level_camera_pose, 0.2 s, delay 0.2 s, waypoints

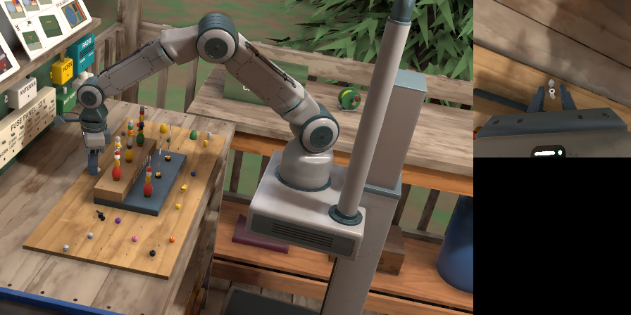R -287 838 1369, 1 100 0, -33 0 94, 30. Base. Camera 865, 7 48 87, 99 -14 0
R428710592501600500467500594030 B500500500

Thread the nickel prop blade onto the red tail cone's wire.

R428710592501600500467500594000
